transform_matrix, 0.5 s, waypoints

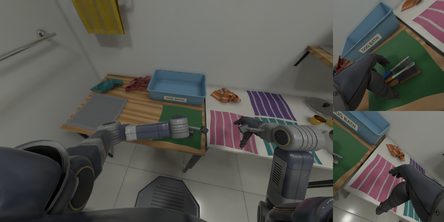R 400 -282 143, 0 0 -100, 100 -2 0, 96, tips 15 -12 123, 21 106 124, 4 106 125, -13 107 122, -28 104 102. L 427 -11 52, 0 0 -100, -100 -2 0, 86, tips 16 3 125, 24 -97 126, 6 -98 125, -10 -40 66, -21 -39 60. Base. Head 10 52. Camera 107 12 618, 61 11 -79, 17 -98 0
right matrix: 0.021 1.000 0.003 0.400 1.000 -0.021 0.001 -0.282 0.001 0.003 -1.000 0.143; gripper: 0.096; thumb: 0.015 -0.012 0.123; index: 0.021 0.106 0.124; middle: 0.004 0.106 0.125; ring: -0.013 0.107 0.122; little: -0.028 0.104 0.102
left matrix: 0.016 -1.000 -0.002 0.427 -1.000 -0.016 0.001 -0.011 -0.001 0.002 -1.000 0.052; gripper: 0.086; thumb: 0.016 0.003 0.125; index: 0.024 -0.097 0.126; middle: 0.006 -0.098 0.125; ring: -0.010 -0.040 0.066; little: -0.021 -0.039 0.060
base: 0.000 0.000 0.000
head: 0.176 0.906

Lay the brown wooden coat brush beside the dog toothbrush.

right matrix: 0.021 1.000 0.003 0.400 1.000 -0.021 0.001 -0.281 0.001 0.003 -1.000 0.143
left matrix: 0.024 -1.000 -0.003 0.421 -1.000 -0.024 0.002 -0.030 -0.002 0.003 -1.000 0.053; gripper: 0.066; thumb: 0.015 -0.009 0.125; index: 0.024 -0.088 0.126; middle: 0.006 -0.088 0.125; little: -0.021 -0.038 0.060
head: 0.178 0.904
